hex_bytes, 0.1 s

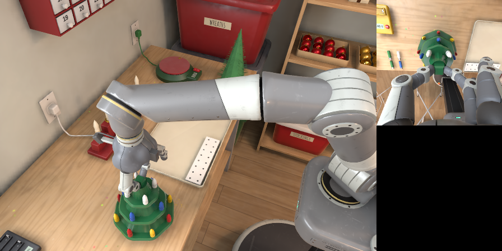R -114 661 440, 1 100 5, 37 -5 93, 18, tips 0 -22 175, 30 103 173, 0 19 178, -30 94 176. Camera 896, 2 72 70, 100 -3 0

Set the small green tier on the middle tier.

7FE7FD80E800800800FAD800800800800800800800800800800800800
